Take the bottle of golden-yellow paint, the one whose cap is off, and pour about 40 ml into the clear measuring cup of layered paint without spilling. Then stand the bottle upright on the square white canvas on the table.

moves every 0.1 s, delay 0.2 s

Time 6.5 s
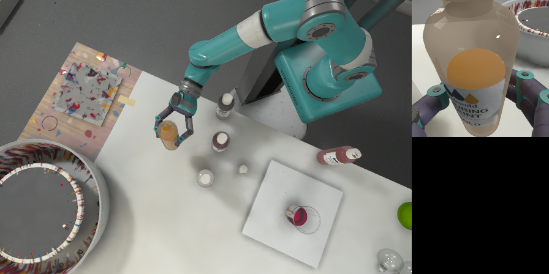C581 R478647275456526414411500545040t500471622i510523623m490526623e555597328

R531462483500503501500
R534468482500503501500
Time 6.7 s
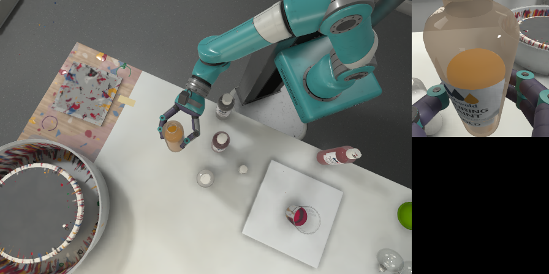C581 R485635271454526415412499548040t500471622i510523623m490526623e567588327

R538473481500503501500
R542479481501503501500
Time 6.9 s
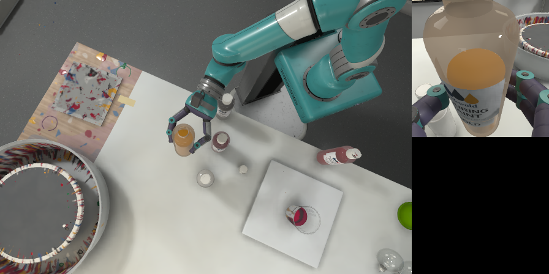C581 R490630268452525416413499550040t500471622i510523623m490526623e572585326

R545486482501503501500
R547494483503503502500
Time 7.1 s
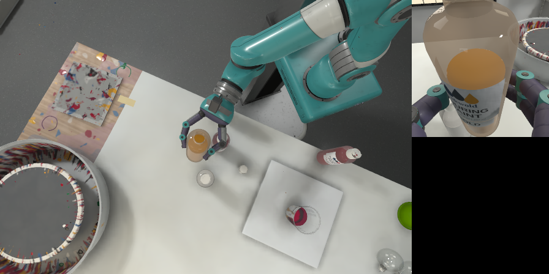C581 R498624264449525418415498552040t500471622i510523623m490526623e581581325

R548501484507504503500
R548506486511504504500
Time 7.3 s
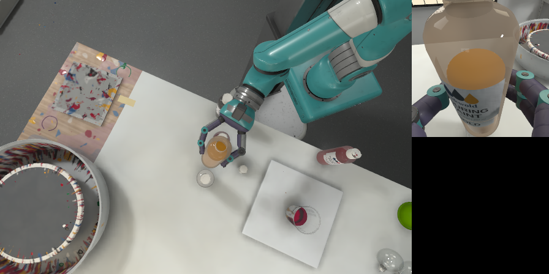C581 R508622260447525419416496554040t500471622i510523623m490526623e591578326

R548510487513503504500
R541511488513502504500
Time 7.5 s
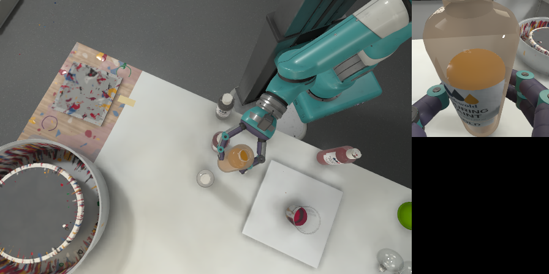C581 R519623257443529423418491557040t500471622i510523623m490526623e600576328

R530510491511501503500
R522508493508501502500
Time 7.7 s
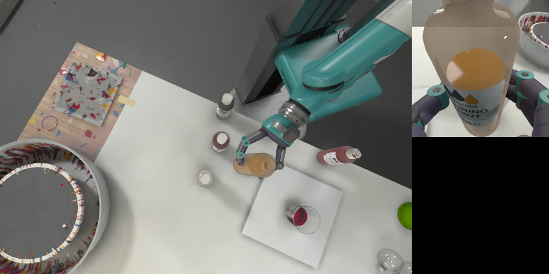C581 R531626254440536429420480557040t500471622i510523623m490526623e609575333

R520507494507501502500
R520506494506501502500
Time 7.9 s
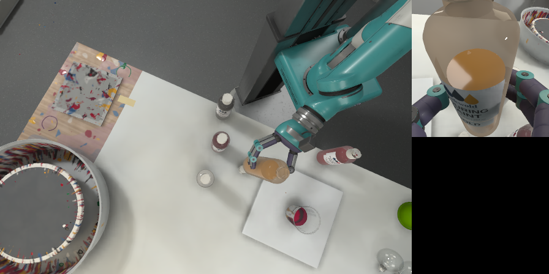C581 R534627253439538431421477557040t500471622i510523623m490526623e610575334

R522506493507501502500
R524507493508501502500
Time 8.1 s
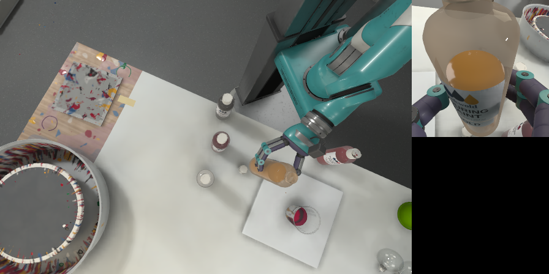C581 R539629252438541433422473556040t500471622i510523623m490526623e611576335

R526509494508501502500
R528510493508501502500
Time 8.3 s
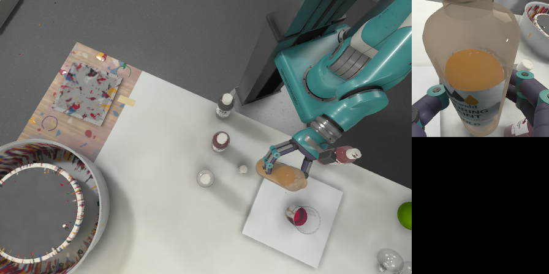C581 R545631250436544436423467555040t500471622i510523623m490526623e611576336

R535512491508502502500
R540513489508502501500
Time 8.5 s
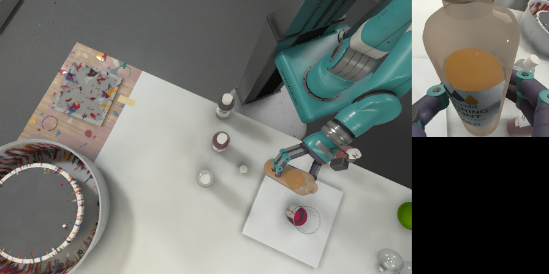C581 R550632249435545439424464554040t500471622i510523623m490526623e610576337

R534511492506501501500
R521507495
